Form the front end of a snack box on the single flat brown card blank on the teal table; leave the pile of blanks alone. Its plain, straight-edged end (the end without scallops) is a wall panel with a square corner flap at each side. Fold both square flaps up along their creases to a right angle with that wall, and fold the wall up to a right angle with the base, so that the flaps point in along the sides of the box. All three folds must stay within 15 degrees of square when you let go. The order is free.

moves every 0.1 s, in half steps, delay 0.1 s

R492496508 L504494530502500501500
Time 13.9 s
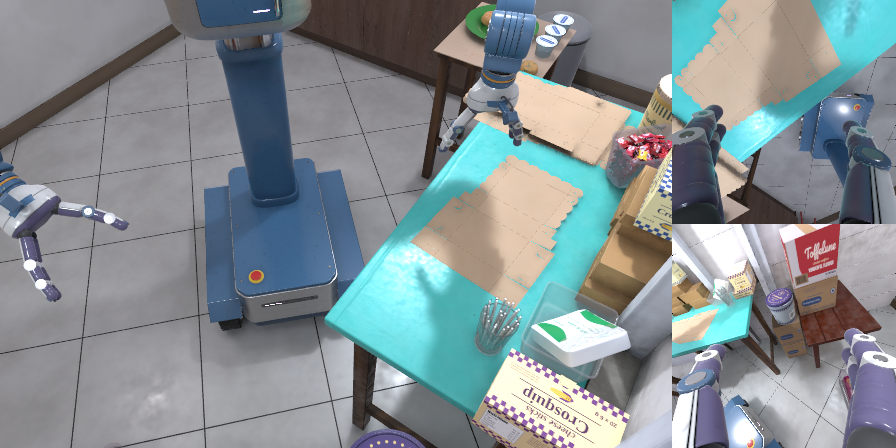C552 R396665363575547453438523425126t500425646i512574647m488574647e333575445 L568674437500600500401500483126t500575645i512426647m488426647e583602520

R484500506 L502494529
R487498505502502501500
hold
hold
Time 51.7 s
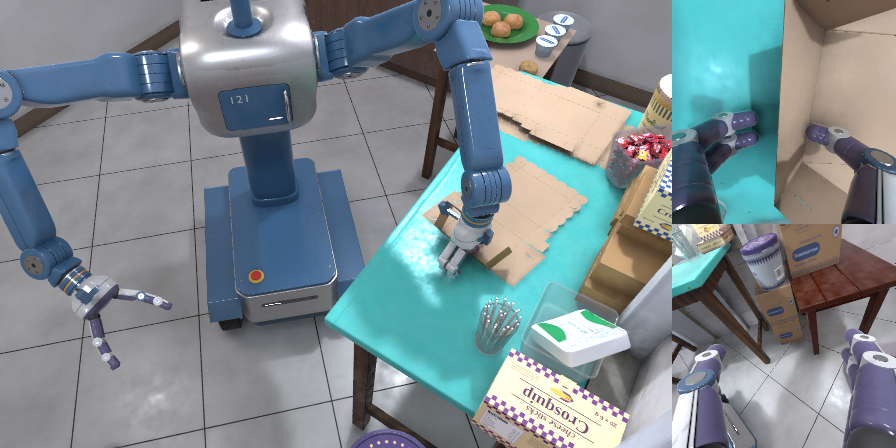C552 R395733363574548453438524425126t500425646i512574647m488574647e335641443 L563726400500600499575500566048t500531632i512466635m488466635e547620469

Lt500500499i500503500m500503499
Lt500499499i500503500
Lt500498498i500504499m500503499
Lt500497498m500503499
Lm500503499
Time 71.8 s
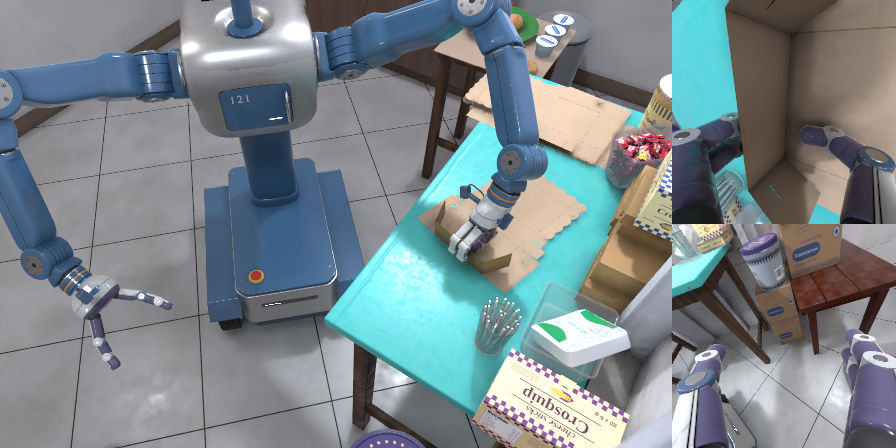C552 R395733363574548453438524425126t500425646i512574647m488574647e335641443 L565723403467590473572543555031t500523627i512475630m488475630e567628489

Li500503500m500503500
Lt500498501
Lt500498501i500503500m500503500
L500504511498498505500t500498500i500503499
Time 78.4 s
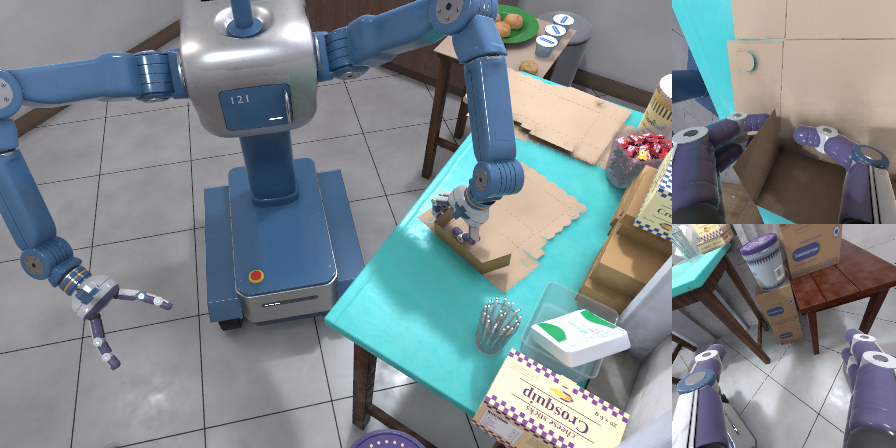C552 R395733363574548453438524425126t500425646i512574647m488574647e335641443 L558725423481595525558532425022t500519628i512479630m488480630e556622477

L497494512493498495500t500512503i500496500m500496500
L499476513495500496500t500510502i500496500m500496500
L500456511t500508501i500496500m500495500
L501428507497500497500t500502500i500496500m500495500
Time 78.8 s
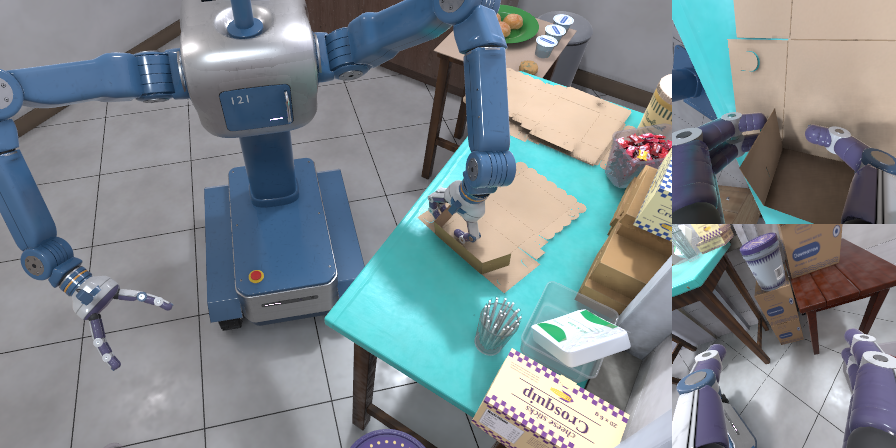C552 R395733363574548453438524425126t500425646i512574647m488574647e335641443 L558724424484597520559525424039t500531630i512475630m488475631e557620482

L505410498493500495500t500500499i500495500m500495500
L522422479489500491500m500496500
L541442457482500486500t500501501i500495502m500496502
L556472437474500480500i500497502
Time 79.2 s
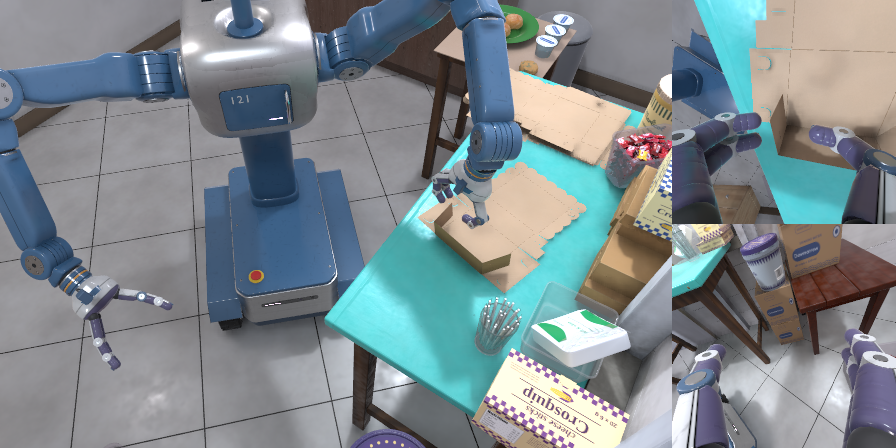C552 R395732363574548453438524425126t500425646i512574647m488574647e335641443 L560708422488598515560519422047t500533630i512470631m488469631e555614489

L568486425467498475500
L570496426468498473500
L563502429469500476500
L547514446474500480500
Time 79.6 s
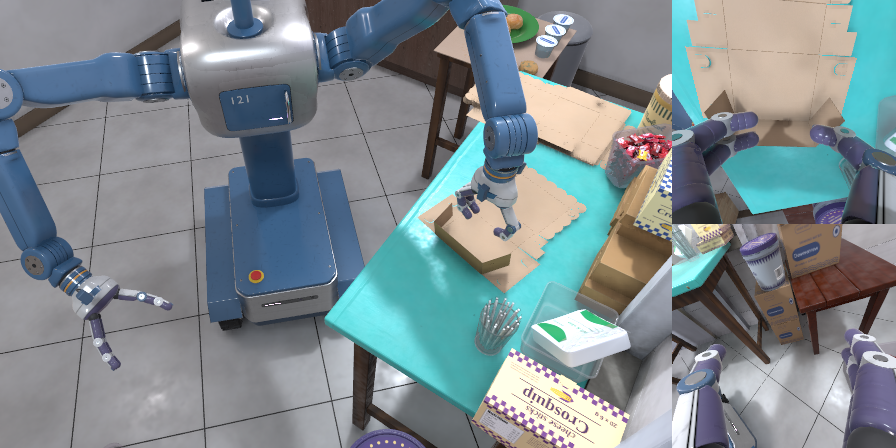C552 R395733363574548453438524426126t500425646i512574647m488574647e335641443 L573704406504600495561494421051t500535631i512467632m488467633e553613486

L531526470480500485500
L518542488485500489500
L507552499491500492500
L502556505
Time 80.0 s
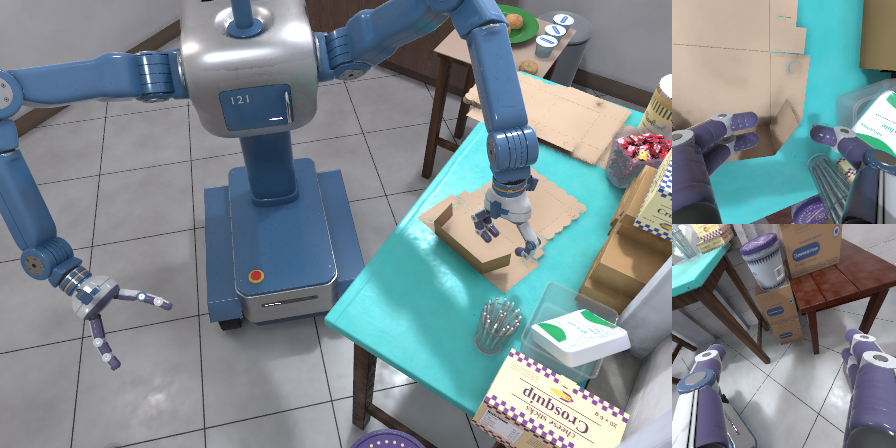C552 R395733363574548453438524426126t500425646i512574647m488574647e335641443 L580709396515597480559475423051t500535631i512467632m488467633e554616483

L501550507
L501530507
hold
hold
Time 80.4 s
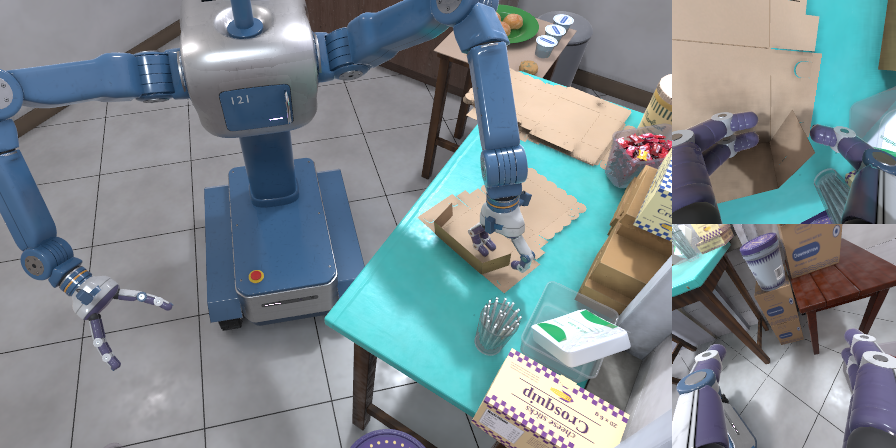C552 R395733363574548453438524426126t500425646i512574647m488574647e335641443 L581719396517596479559473424051t500535631i512467632m488467633e556620480

hold
hold
L500510511495500496500t500498499
L498522514490500493500
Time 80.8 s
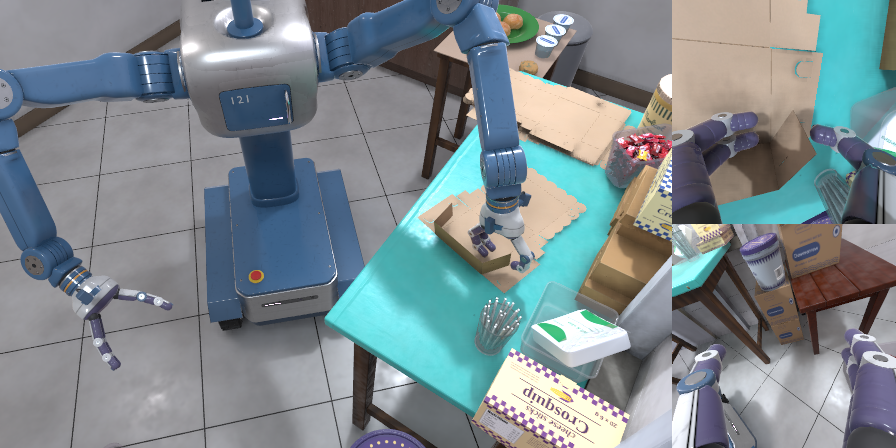C552 R395733363574548453438524426126t500425646i512574647m488574647e335641443 L581719396517596479559473424051t500535631i512467632m488467633e556620480

L496526514492500494500t500497499i500502500m500502500
L497522512495500496500t500496499i500505498m500504498
L496514514497500497500m500504498
L496508514i500503499m500503499
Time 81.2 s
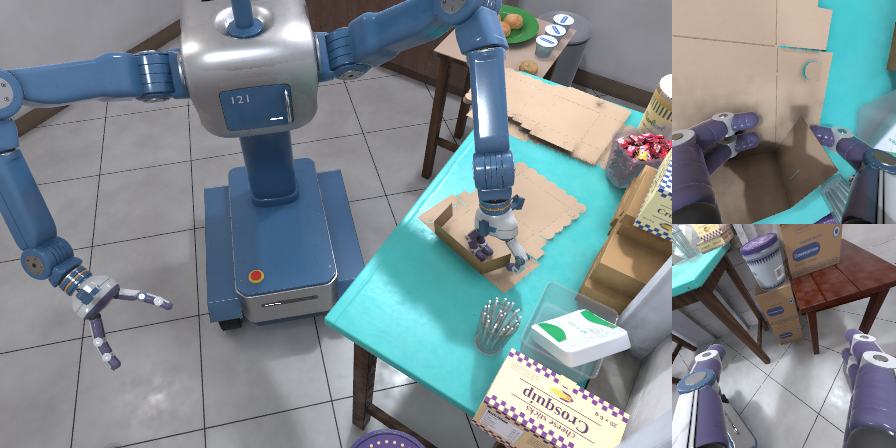C552 R395733363574548453438524425126t500425646i512574647m488574647e335641443 L580724397521594473557466425046t500532630i512469632m488469632e558621481

L496506514498500499500t500497500m500501500
L496506514t500495499i500501500m500501500
L496506514498498499500t500493498i500502499m500501499
L495506515t500494498m500502500
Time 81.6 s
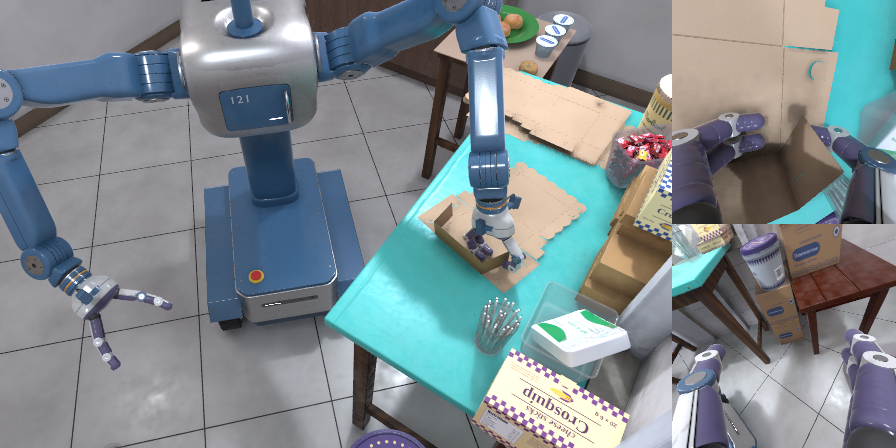C552 R395733363574548453438524426126t500425646i512574647m488574647e335641443 L580724398521594472557465425037t500528629i512474630m488474630e559621483

L494506515496500498500t500495499i500501500m500501500
L494506513i500500501m500500501
L497506512t500497500i500500501m500500501
Lt500497500i500500501m500500501
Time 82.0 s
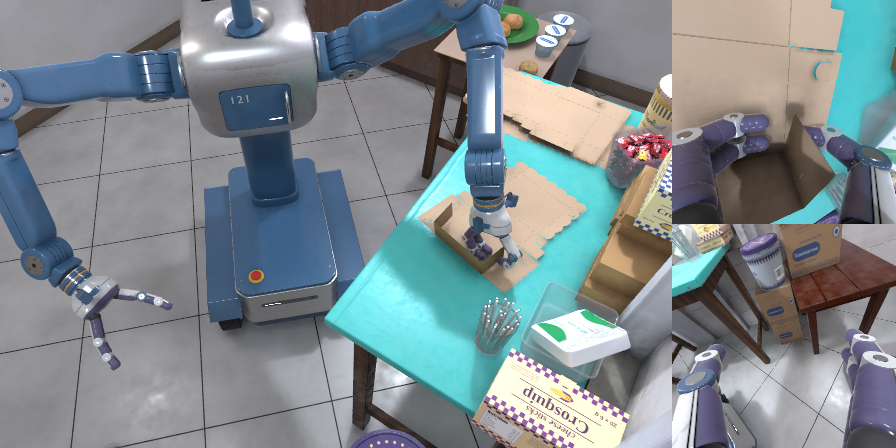C552 R395733363574548453438524425126t500425646i512574647m488574647e335641443 L579725399522593471557464426026t500521628i512479628m488478628e560621484

Lt500497499i500501501m500500501
Lt500497499m500501501
Lt500497499i500501501
Lt500498500m500501501
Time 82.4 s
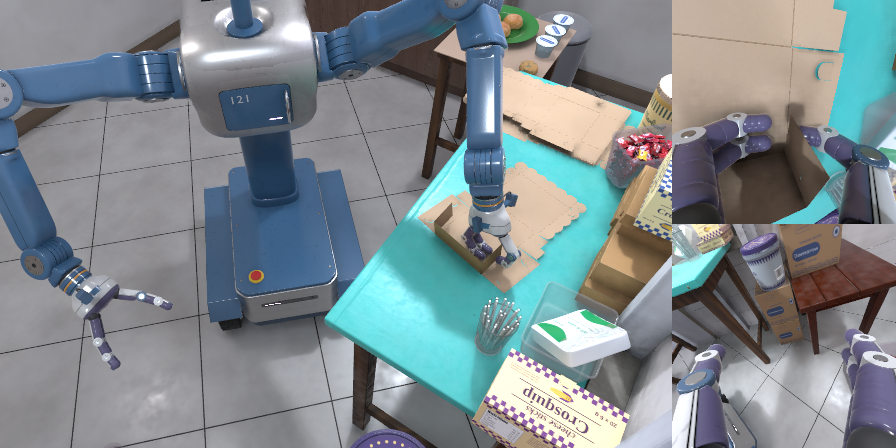C552 R395733363574548453438524425126t500425646i512574647m488574647e335641443 L578725399522593471557464426021t500518627i512481628m488481628e560621485

L501506507
Lt500501501i500500501m500500501
Lt500502501m500499501
Lt500500501
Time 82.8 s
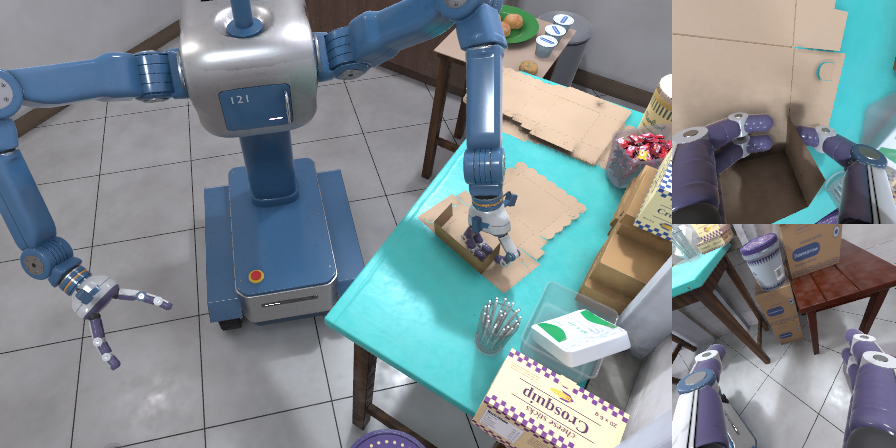C552 R395733363574548453438524425126t500425646i512574647m488574647e335641443 L578725399522593471557464426018t500517628i512482628m488482629e560621485

L501506507499500497500m500500501
L500508509i500500501
hold
hold
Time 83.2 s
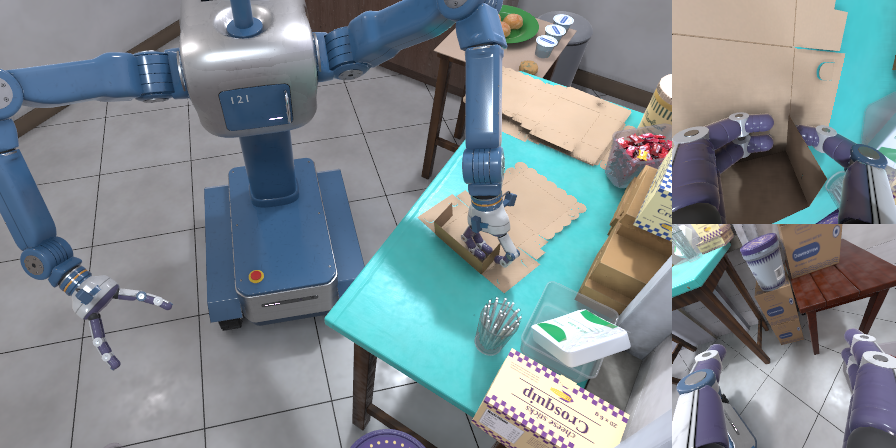C552 R395733363574548453438524426126t500425646i512574647m488574647e335641443 L578725400522593471556464426018t500517629i512483628m488483629e560621485

L505506504504498502500t500501500m500498501
L506504501507500505500t500505501i500495502m500495502
L507500499508500506500t500508501i500493502m500494502
L507492499508500506500t500507501i500493502m500494502
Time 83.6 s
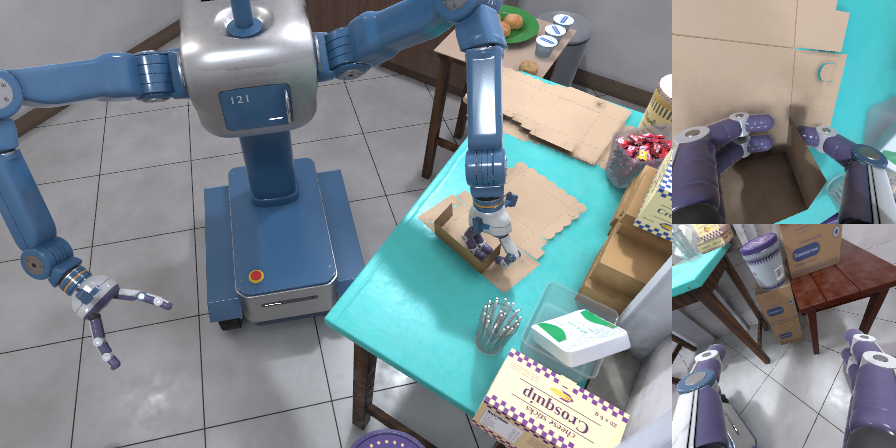C552 R395733363574548453438524426126t500425646i512574647m488574647e335641443 L579725399520594474558467425020t500519629i512482629m488481629e559621483

L504478500505500504500t500506501i500493501m500493501
L501460503t500504500
L500434504499494502500t500505501i500496500m500496500
L498416505501486507500t500504500i500497500m500497500
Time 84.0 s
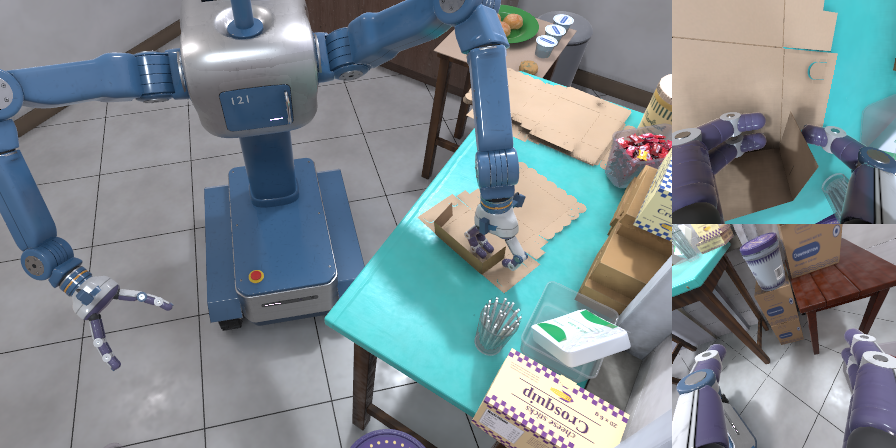C552 R395733363574548453438524426126t500425646i512574647m488574647e335641443 L579721398517596478558472424036t500526630i512474631m488474631e557620482

L491420507503466514500t500504500i500496500m500496500
L482436507503444519500t500504500i500496500m500496500
L470458509502422525500i500496501m500496501
L460476511502408529500
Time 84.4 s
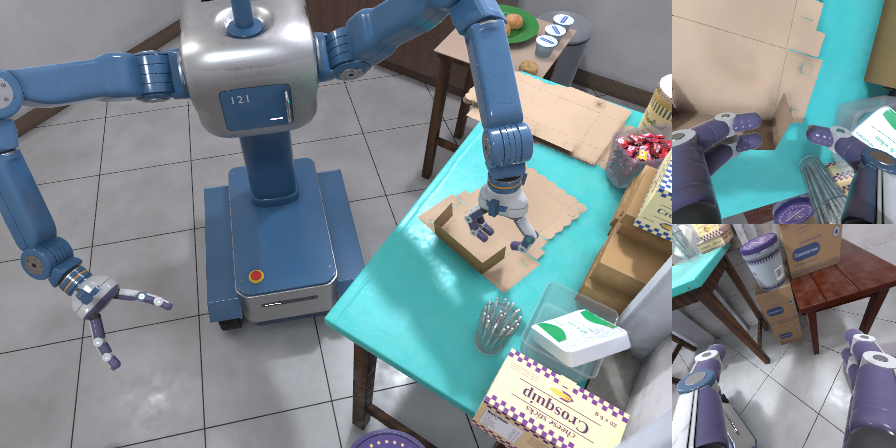C552 R395733363574548453438524426126t500425646i512574647m488574647e335641443 L577706398514598483577479440045t500531630i512469631m488470631e553614484

L454490515503402534500t500502501
L452498514504402537500t500501501
L457508514504406537500
L467514512505414533500
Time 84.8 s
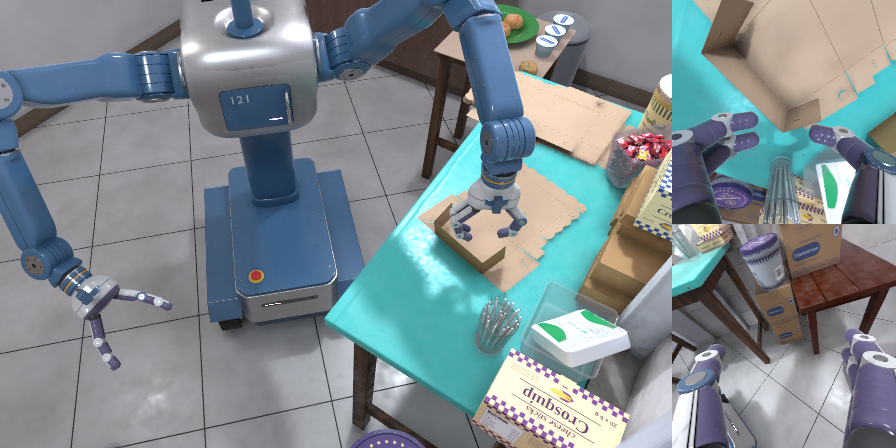C552 R395733363574548453438524426126t500425646i512574647m488574647e335641443 L568703400500599489600501503050t500534631i512467632m488467632e550612483

L478526510506430527500
L487536510505446519500
L494546508502464512500
L499548508499480506500
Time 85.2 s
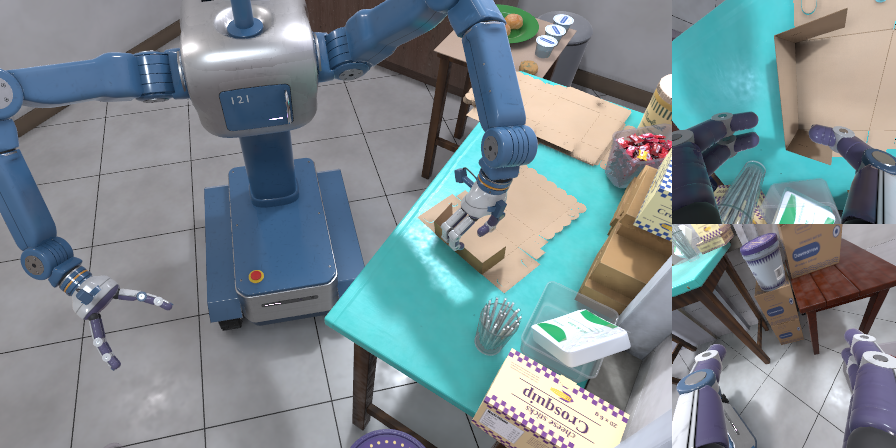C552 R395733363574548453438524426126t500425646i512574647m488574647e335641443 L562708400486598489583518552050t500534631i512467632m488467632e553615482

L501550507
L501548507499498502500
L501530507
L501510507
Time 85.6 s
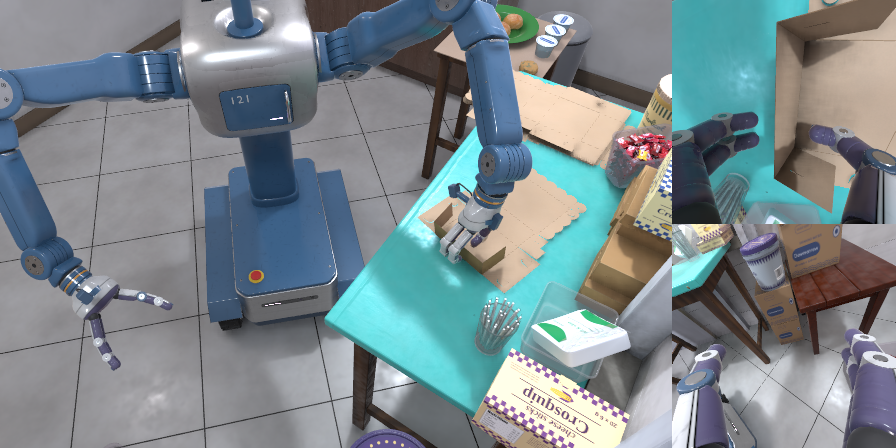C552 R395733363574548453438524426126t500425646i512574647m488574647e335641443 L561719401484598487578521559050t500534631i512467632m488467632e555619480

hold
hold
L502510510499500502500
L506524511496498505500t500497499i500502500m500502500
